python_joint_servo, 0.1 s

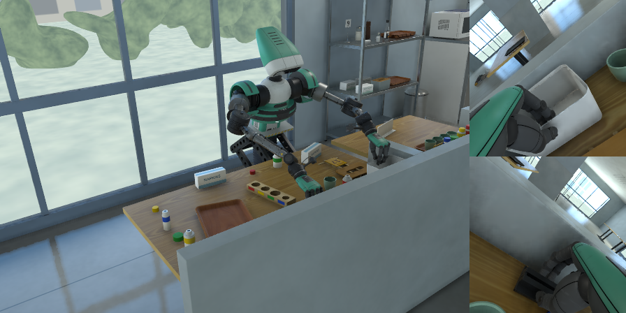R joints 99 42 -107 59 59 -23 48, 775 -330 30, 29 -1 -96, 96 -4 29, 19, tips 15 28 124, 24 62 126, 6 63 125, -10 42 56, -22 41 51. L joints 75 33 -61 84 35 -62 45, 704 125 76, 17 -5 -98, -98 7 -17, 0, tips 16 -40 124, 25 -53 126, 6 -52 124, -10 -43 56, -22 -42 51. Torso joints 161. Base. Camera 1889 -1398 913, -78 48 -39, 54 84 -6
right.servo_j([1.727, 0.735, -1.872, 1.026, 1.028, -0.408, 0.839])
right.gripper.move(0.019)
right.move_thumb(0.015, 0.028, 0.124)
right.move_index(0.024, 0.062, 0.126)
right.move_middle(0.006, 0.063, 0.125)
right.move_ring(-0.010, 0.042, 0.056)
right.move_little(-0.022, 0.041, 0.051)
left.servo_j([1.313, 0.578, -1.061, 1.469, 0.618, -1.081, 0.782])
left.gripper.move(0.000)
left.move_thumb(0.016, -0.040, 0.124)
left.move_index(0.025, -0.053, 0.126)
left.move_middle(0.006, -0.052, 0.124)
left.move_ring(-0.010, -0.043, 0.056)
left.move_little(-0.022, -0.042, 0.051)
torso.move(0.161)
base.move(0.000, 0.000, 0.000)

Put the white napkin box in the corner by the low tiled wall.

right.servo_j([1.722, 0.730, -1.872, 1.013, 1.034, -0.402, 0.832])
right.gripper.move(0.018)
right.move_thumb(0.014, 0.027, 0.124)
right.move_index(0.024, 0.063, 0.126)
right.move_middle(0.006, 0.064, 0.125)
right.move_ring(-0.010, 0.041, 0.056)
left.servo_j([1.313, 0.577, -1.062, 1.467, 0.618, -1.081, 0.781])
left.move_thumb(0.016, -0.039, 0.124)
left.move_index(0.024, -0.054, 0.126)
left.move_middle(0.007, -0.052, 0.124)
left.move_ring(-0.010, -0.043, 0.055)
